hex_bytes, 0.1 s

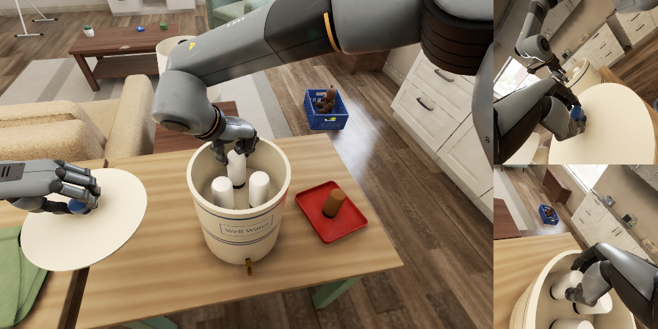R -30 406 382, 0 100 0, 78 0 63, 36, tips 16 21 123, 26 72 124, 6 76 124, -14 43 57. L -314 389 237, 26 95 17, -91 30 -28, 25, tips 17 -26 123, 25 -67 125, 6 -67 124, -14 -62 121. Camera 679, 0 76 65, 100 0 0

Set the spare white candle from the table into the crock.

7FF80D8007FE801AA6C6C800800800800800800800800800800800800801801800800800800E54800800800800800800800800800800800800
